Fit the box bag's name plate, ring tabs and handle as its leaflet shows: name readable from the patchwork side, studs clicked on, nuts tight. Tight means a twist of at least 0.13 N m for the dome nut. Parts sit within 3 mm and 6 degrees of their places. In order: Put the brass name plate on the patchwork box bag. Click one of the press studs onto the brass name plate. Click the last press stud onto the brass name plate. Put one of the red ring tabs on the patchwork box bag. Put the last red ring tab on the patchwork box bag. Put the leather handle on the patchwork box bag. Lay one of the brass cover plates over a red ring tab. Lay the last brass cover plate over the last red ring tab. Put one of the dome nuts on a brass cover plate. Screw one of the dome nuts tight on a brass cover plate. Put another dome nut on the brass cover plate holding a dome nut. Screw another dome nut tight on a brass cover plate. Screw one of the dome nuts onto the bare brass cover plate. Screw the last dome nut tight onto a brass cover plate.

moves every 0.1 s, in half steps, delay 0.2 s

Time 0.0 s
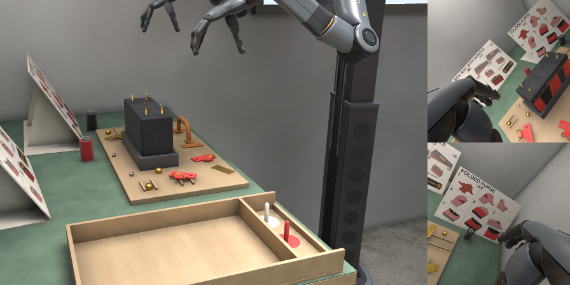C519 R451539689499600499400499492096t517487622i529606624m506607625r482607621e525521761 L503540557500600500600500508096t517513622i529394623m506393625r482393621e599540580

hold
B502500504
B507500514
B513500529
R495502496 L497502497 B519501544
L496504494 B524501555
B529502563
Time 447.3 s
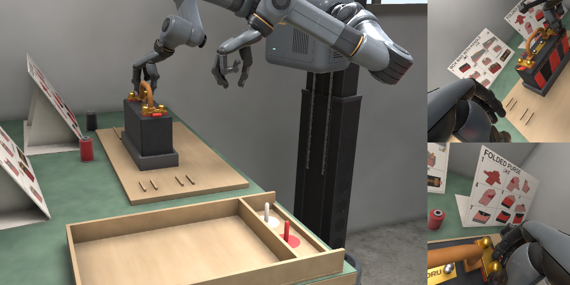C519 R447581617500600500407500536017t517530623i525566625m506562623r486543556e476500690 L512558541501600500600499503022t517473624i525434625m506434625r487459566e614549557

R501504503498386499500t500498501i500499500m500502501r500498506
R501502503496416498500t500501502i500495500m500502501r500498510e496504566
R501502503496462498500i500497500
Rt500503501i500499500
Rt501506498i500494498m500497499
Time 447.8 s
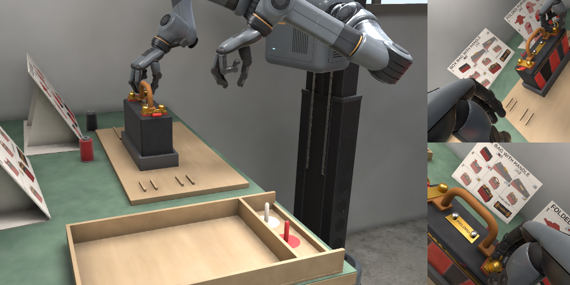C519 R446581617500600500415500448018t517530623i525565625m506563624r487540563e473498714 L512558541501600500600499503022t517473624i525434625m506434625r487459566e614549557

Rt502516494i499489497m500492497r500500498
Rt503525490i499484495m500488495r500500497
R500502500500530500500
R500502500503578499500t503523490i499484494m500490495r500500497
R498502499503608499500t503522491i499485495m500490496r500500497e508498409
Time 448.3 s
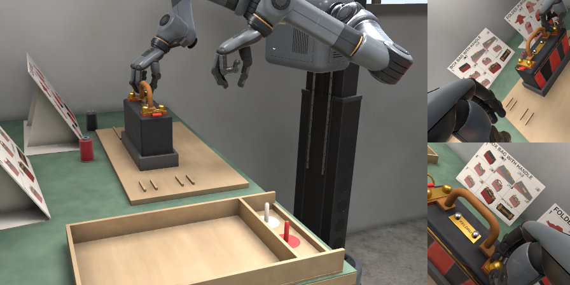C519 R447581617500600500414500449009t517535623i525562625m506560623r487541564e473498715 L512558541501600500600499503022t517473624i525434625m506434625r487459566e614549557

R498502499502614501500t503521492i499486496m500491497
R497500501504614502500t503520492i499488496m500492497r500500497e518514398
R497500501503614499500t503518494i499490497m500493497
R497502501503614499500t501509497i500495498m500497498r500500499e524534408
R497500501502614501500t500501500i500501500m500501500r500500502
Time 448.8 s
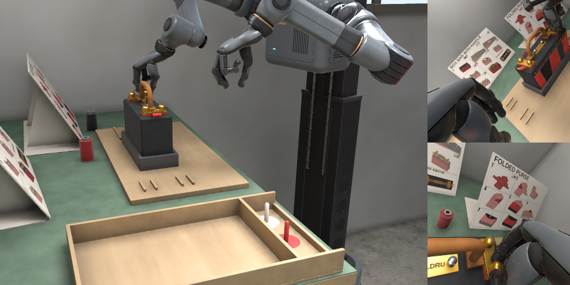C519 R447581616500600499417501555009t516534623i525560625m506559624r487541559e477501688 L512559540501600500600499504022t517473624i525434625m506434625r487459566e614549557

R502500501502554501500t500500499i500502500m500502500r500500502
R501498503500458500500t500499500i500502500m500502500
R500498504498400499500t500498500i500502500m500502500e480460568
R502498505498386499500t500498500i500503500m500503500
R503498503500384500500t500499499
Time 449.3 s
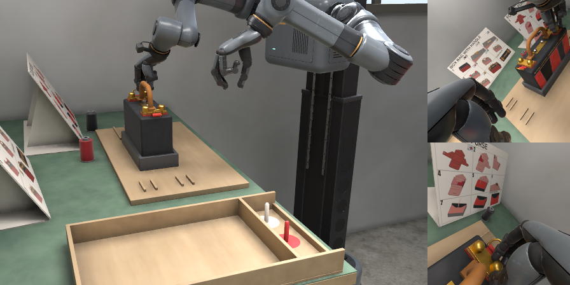C519 R446581616500600500431500573014t516531623i525563625m506562624r487541561e479505682 L512559540501600500600499503022t517473624i525434625m506434625r487459566e614549557

R502498501498382499500t500501499i500501500m500499500e483478600
R502502501499382497500i500499500
R504502502498382499500t501498501i500499500m500501501r500500503e490500599
R504502502497412501500i500495500m500497501r500500506
R504502502498460499500
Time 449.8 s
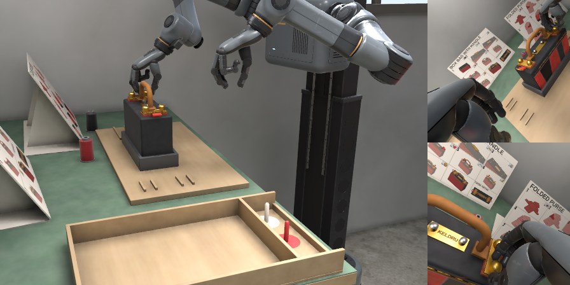C519 R446581617500600501404501473017t516530622i525564624m506562624r487541561e474498706 L512559540501600500600499503022t517473624i525434625m506434625r487459566e614549557

Rt500503499i500498499m500499499r500500503
Rt501514496i499493497m500496497r500500498
Rt502525492i499489496m500491495r500500497
Rt503528489i499486495m500488494r500500497
Rt504525489i499486495r500500497
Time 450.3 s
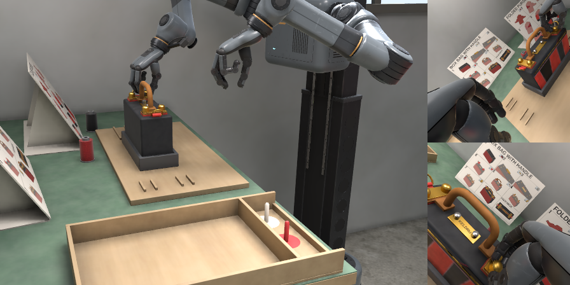C519 R446581617500600501415500447012t517533622i525562624m506560623r487541566e473498715 L512559540501600500600499503022t517473624i525434625m506434625r487459566e614549557

Rt504525489i499484494m500487494r500500497
R500500500500530500500r500500497
R498500499500576500500r500500497e503496440
R498500499502606501500t504524490i499485495m500488495
R498500499504614502500t503523490m500489495r500501497e513504398
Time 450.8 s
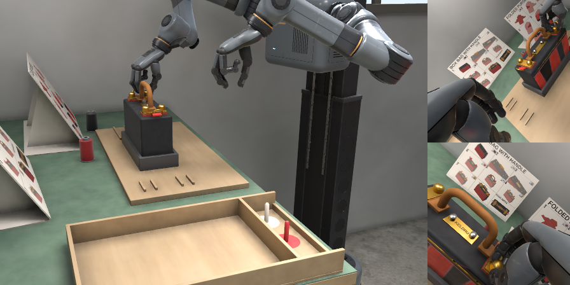C519 R447581617500600499407500463009t517535622i525562624m506559623r487541561e473499714 L512558541501600500600499503022t517473624i525434625m506434625r487459566e614549557

R498500499502614501500t503522491i499487496m500490496
R498500499502614501500t503521492r500501498e521524404
R499500502503584499500t503520492i499489496m500491496r500501499
R499500502503536499500t502519493m500492497r500501499
Rt502518494i499490497
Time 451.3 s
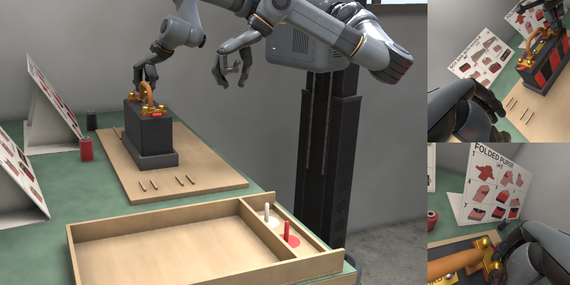C519 R447581616500600500421500562009t517535622i525561624m506559623r487542557e477501688 L512559540501600500600499503022t517473624i525434625m506434625r487459566e614549557

R501500503t502517494i499491497m500493497
R501500503500500500500t502517494
Rm500494497
hold
hold
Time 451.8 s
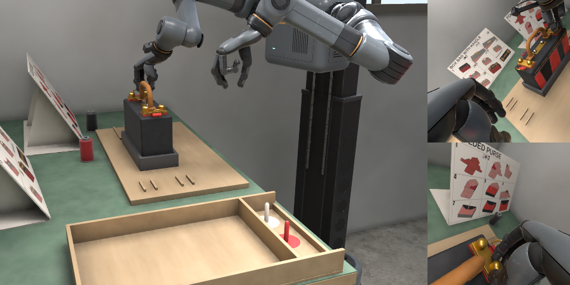C519 R447581616500600500427500569009t517534623i525561624m506559624r486543557e478503684 L512559540501600500600499503022t517473624i525434625m506434625r487459566e614549557

hold
R499500502500546500500t501509497i500495498m500496498
R497500501500580500500t500501500i500499500m500499500
R499498502500516500500t500499500i500501500m500501500
R501496503498430499500t500499500i500502500m500502500e485466548
R500496504498392499500t500499500i500502500m500502500
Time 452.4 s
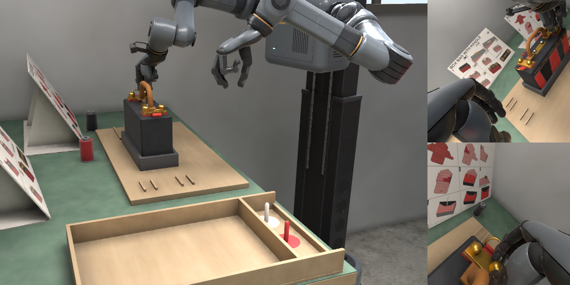C519 R446581616500600500452500588011t517533623i525562624m506559624r486543557e480507678 L512559540501600500600499503022t517473624i525434625m506434625r487459566e614549557

R500498504498386499500t500498500i500503500m500503500
R501500503498384499500t500499499i500502500e480474597
R502502501498384499500t500501499i500498500m500500499
R503502499498384499500m500499500e489494601
R502502501498392499500t500500501i500499501m500499501r500498510
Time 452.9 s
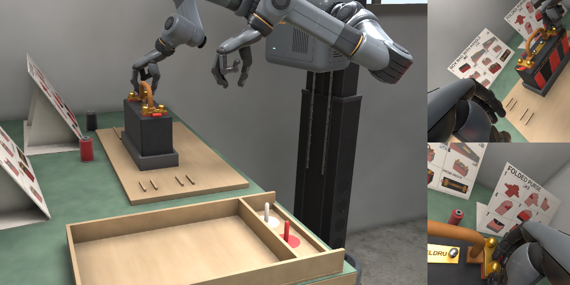C519 R446581617500600501400500507018t517530623i525565624m506563624r486543557e475499698 L512558541501600500600499503022t517473624i525434625m506434625r487459566e614549557

R503502503498432499500t500502501i500499500m500497501
Ri500501500
R501502498498496499500t500504500r500500503
Rt500504499i500495499m500498499
Rt502515495i499490498m500493497r500500498
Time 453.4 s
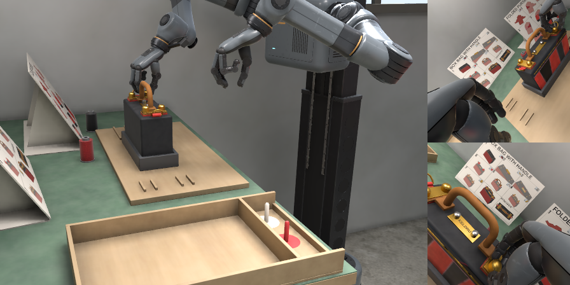C519 R446581617499600500415500447014t517532623i525565625m506560625r487541566e473499715 L512558541501600500600499503022t517473624i525434625m506434625r487459566e614549557

R502502501501508498500t503525490i499485496m500488494r500500497
R500502500501548498500i499486495e502494461
R501502498502592501500m500488494r500500497
R499502497502612501500t503521492i499488496m500490495r500500497e509500403
R498500499502614501500t503519493i499489497m500491496
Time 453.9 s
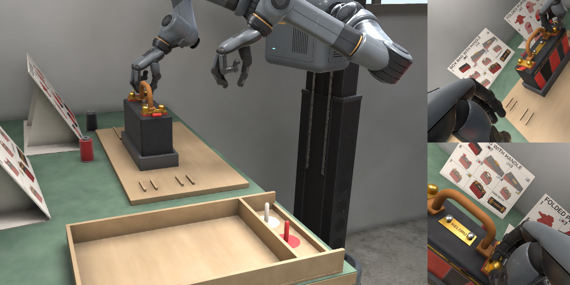C519 R447581617501600499405500470009t517534623i525562624m506558624r487541564e473499712 L512558541501600500600499503022t517473624i525434625m506434625r487459566e614549557

R498500499502614501500t503518493i499491497r500500497
R498500499503614499500t502513496i499493498m500494498e524528403
R498500499503614499500t501505499i500498499m500498499r500500501
R498500499502598501500t500501500i500501500m500501500
R500498500502518501500t500499500i500502500m500502500
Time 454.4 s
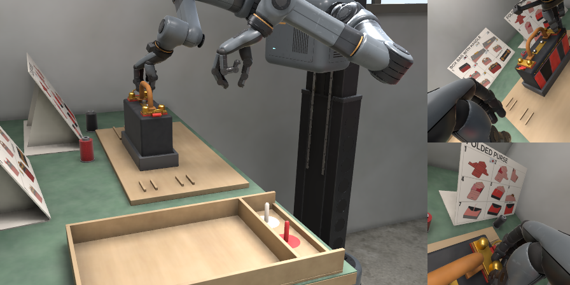C519 R447581616500600499429501570010t516533623i525561624m506558624r487541560e477502687 L512559540501600500600499503022t517473624i525434625m506434625r487459566e614549557

R499496502500432500500i500502500m500502500e487470543
R500498504498392499500t500498500i500502500m500502500
R502498505499384497500t500498499i500502500m500502499e477464589
R501500503499384497500t500498499i500501500m500502499
R500500500498384499500t500500499i500498500m500500499e485484601
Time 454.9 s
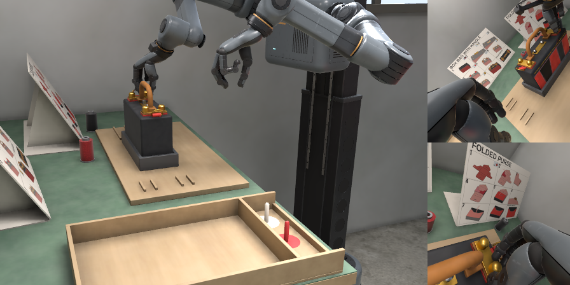C519 R447581617500600500412500548016t516530623i525564624m506561624r487541562e477502688 L512558541501600500600499503022t517473624i525434625m506434625r487459566e614549557

R502502501498384499500t500500501i500498500m500501500r500500502
R502502501496392498500m500500501r500500505
R501502503496434498500t500503501i500499500m500498501e498502554
R501502503498476499500t501505500i500501500m500497501r500500503
Rt501503499i500499500m500500499
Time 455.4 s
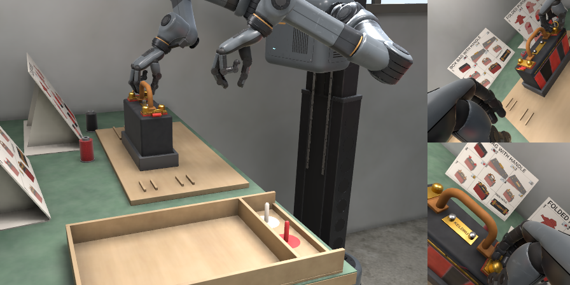C519 R446581617500600500413500451017t516530624i525564624m506563624r487540565e473499713 L512558541501600500600499503022t517473624i525434625m506434625r487459566e614549557

Rt501511496i499494498m500497498r500500498
Rt502519493i499489497m500493496r500500497
R500502500500508500500t503526489i499485495m500488495
R500502500500550500500t503522491i499487496m500490496r500500497
R498500499502592501500t503517494i499490497m500493497r500500497e503498425
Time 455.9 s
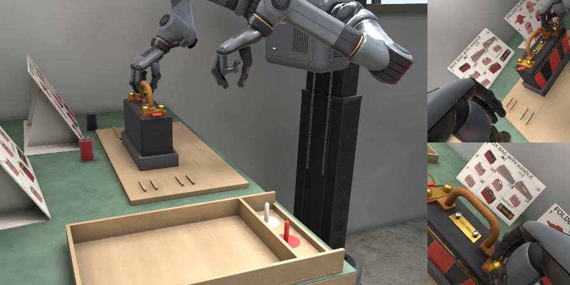C519 R447581617500600500415500447010t516535622i525563624m506560623r487541564e473499716 L512559540501600500600499503022t517473624i525434625m506434625r487459566e614549557

R496500498502610501500t503518493m500493497
R496500498502614501500t503521492i499489497m500492497r500500497e515508399
R496500498502616501500t504523490i499489496m500491496
R497500501503606499500t504524490i499487496m500490496r500500497
R499500502503566499500t504523491i499488496r500501497
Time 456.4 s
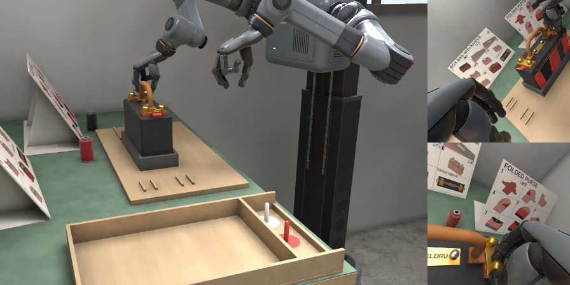C519 R447581616500600499406500534009t516535623i525562624m506560623r487541560e475499697 L513559540501600500600499503022t517473624i525434625m506434625r487459566e614549557

R499500502t503522491m500491496
Rt503521492i499490497m500492496
Rt503520493m500493497r500501499
R499500502500500500500t503519493i499491497
hold
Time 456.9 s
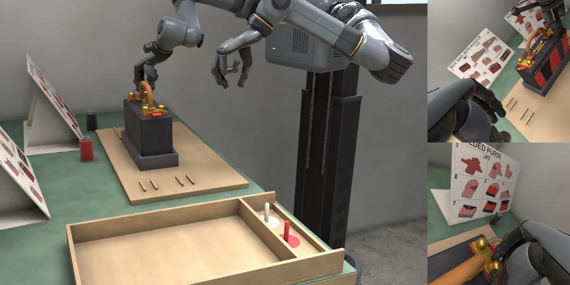C519 R447581616500600500427500568009t516535623i525562624m506559623r487542557e477504685 L512559540501600500600499503022t517473624i525434625m506434625r487459566e614549557

Rr500501500
hold
R499500502500502500500t503516495i499492498m500494498
R499500502500538500500t501507498i500497499m500497499
R497500503500578500500t500499500i500501500m500501500r500499500e520524446
R497498501501530498500e517492473
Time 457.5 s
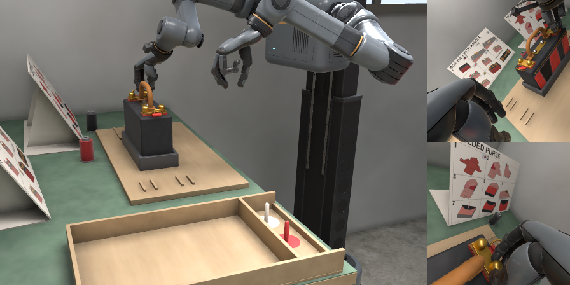C519 R447581616500600500430500572010t517534623i525562624m506559624r486543556e477504684 L512559540501600500600499503022t517473624i525434625m506434625r487459566e614549557

R499498502500444500500t500499500i500502500m500503500
R500496504498398499500t500499500i500502500m500502500
R502496505498386499500t500498500i500503500m500502500
R501500503498384499500t500499499i500502500
R502502501499384497500t500501499i500498500m500499500e482486602
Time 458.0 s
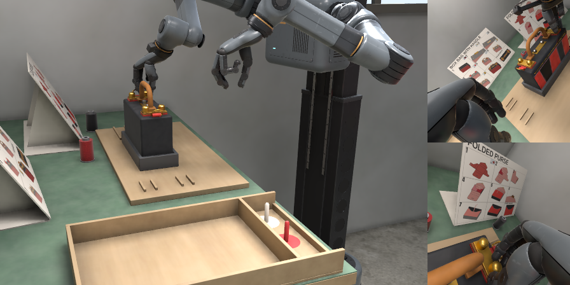C519 R447581617500600500415500552016t516530623i525564624m506562624r487542557e478501686 L512559540501600500600499503022t517473624i525434625m506434625r487459566e614549557

R502502501499386497500m500499500
R502502501496388498500t500500501i500500501r500498508e492502595
R501502503496424500500t500502501i500499501m500497501r500498510
R501502503498470499500i500501500
Rt501502500i500497499m500499500
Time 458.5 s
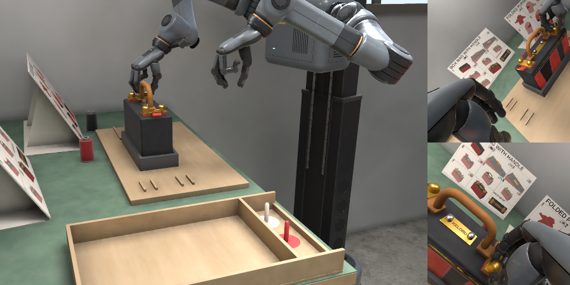C519 R446581617500600501412500452016t516530623i525565625m506562624r487541560e473498712 L512558541501600500600499503022t517473624i525434625m506434625r487459566e614549557

Rt502512496i499491497m500495497r500500499
R501502498t503522491i499486496m500491494r500500497
R502502501500504500500t503524490i499486496m500490495
R500502500500540500500t503524490i499486496m500489495r500500497
R499502497501584498500r500500497e503498431
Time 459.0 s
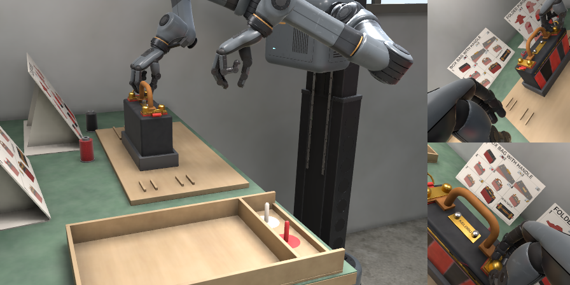C519 R447581617500600500415500447010t517535623i525563624m506559623r487540564e473498715 L512559540501600500600499503022t517473624i525434625m506434625r487459566e614549557

R499502497503608499500t503522491
R498500499504614502500t503521492i499489497m500491496r500500497e514506397
R498500499504616502500t504519493i499490497m500492496
R498500499502616501500t503516494i499492497m500494497r500500498e522528402
R496500500502614501500t501507498i500497499m500497499r500500501
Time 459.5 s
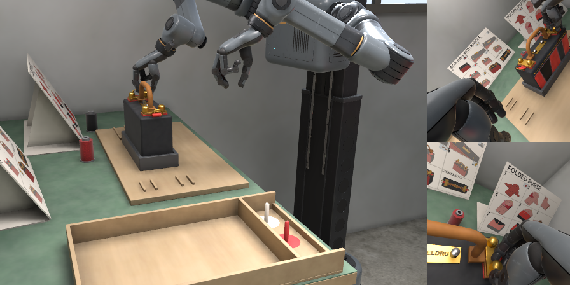C519 R447581616500600499404500529009t516534623i525561624m506559624r487540560e475499698 L512559540501600500600499504022t517473624i525434625m506434625r487459566e614549557

R497500501503608499500t499500500i500501500m500501500
R500498500501536498500t500499500e511512472
R499498502500446500500i500502500m500502500
R500498504498398499500t501498500i500502500m500502500
R500498504499386497500t500498500i500503500m500503500e478462587
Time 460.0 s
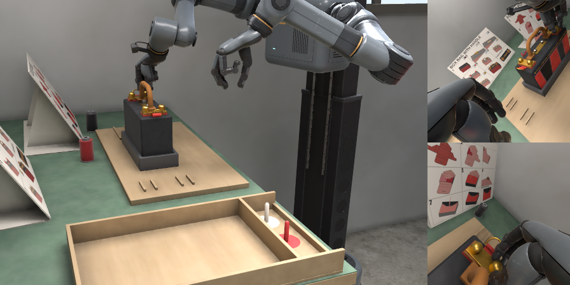C519 R446581616500600500436500576014t516532623i525563624m506561624r487540560e478504682 L512559540501600500600499503022t517473624i525434625m506434625r487459566e614549557

R501498503498384499500t500499499i500501500
R502500501498384499500t500501499i500498500m500500499
R502502501498384499500e488492600
R501502503498388499500t501499501i500500501m500499501r500500506
R501502503498424499500t501502501i500496500m500497501
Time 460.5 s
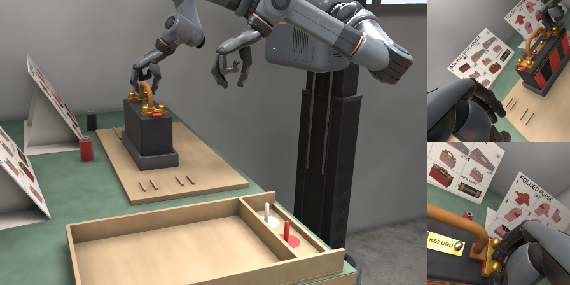C519 R447581617500600501401500489017t516530622i525564624m506563624r487540561e474499702 L512559540501600500600499503022t517473624i525434625m506434625r487459566e614549557

R502502501498470499500i500501500
Rt500504500i500499499m500497500
Rt501507498i499494498m500497498
Rt502517494i499488497m500492496r500500497
R500502500498502499500t503526489i499484495m500487493
